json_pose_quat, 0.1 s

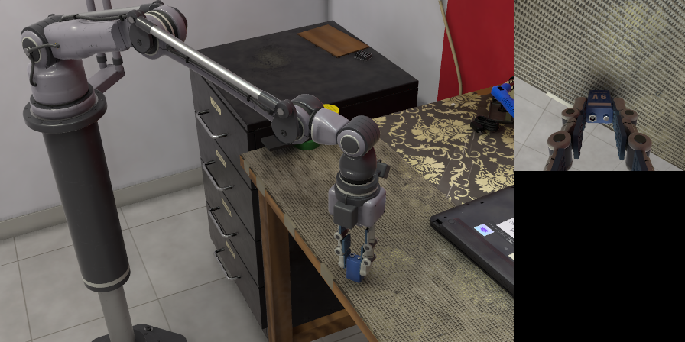R 661 -148 42, 1 0 -100, 98 -21 1, 25. Camera 870 -961 796, -35 75 -56, 92 38 -6
{"arm": {"position": [0.661, -0.148, 0.042], "rotation": [0.003, 0.778, 0.629, 0.002], "gripper": 0.025}}

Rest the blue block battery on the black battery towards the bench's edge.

{"arm": {"position": [0.660, -0.146, 0.065], "gripper": 0.020}}
